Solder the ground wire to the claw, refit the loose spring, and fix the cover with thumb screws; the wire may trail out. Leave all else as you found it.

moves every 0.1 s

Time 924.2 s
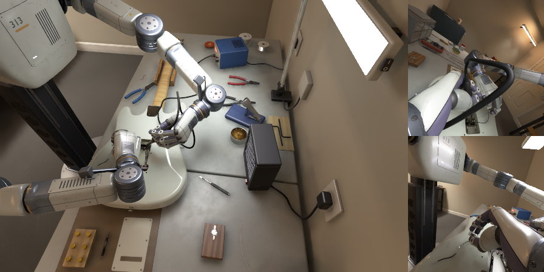C552 R429652359450572547509450586008t515533624i524557626m506557625r490543555l478542551e376621301 L462638360403524495496502600000t514451621i521450624m504451623r487441620l472453608e455604441

hold
hold
hold
hold
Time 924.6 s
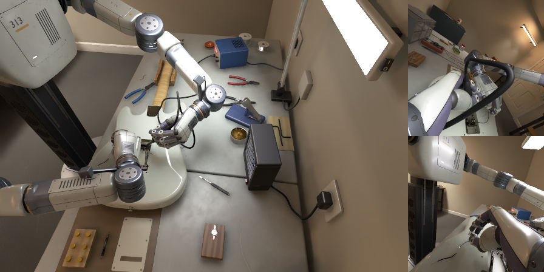C552 R429652359450572547509450586008t515533624i524557626m506557625r490543555l478542551e376621301 L462638360403524495496502600000t514451621i521450624m504451623r487441620l472453608e455604441

hold
hold
hold
hold
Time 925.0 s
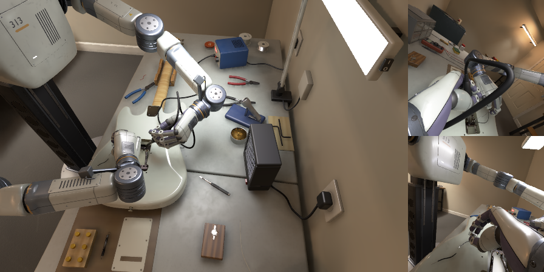C552 R429652359450572547509450586008t515533624i524557626m506557625r490543555l478542551e376621301 L462638360403524495496502600000t514451621i521450624m504451623r487441620l472453608e455604441

hold
hold
hold
hold
